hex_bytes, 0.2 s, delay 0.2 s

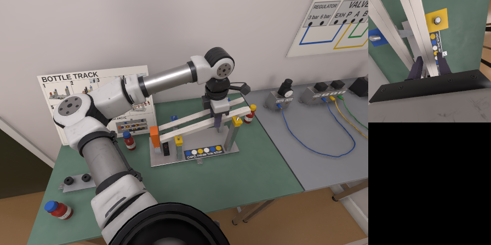R 113 445 404, 11 99 2, 19 0 -98, 36. Base. Camera 625, 0 75 66, 100 0 0

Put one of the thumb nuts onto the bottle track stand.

75D821744800800800ACC800800800
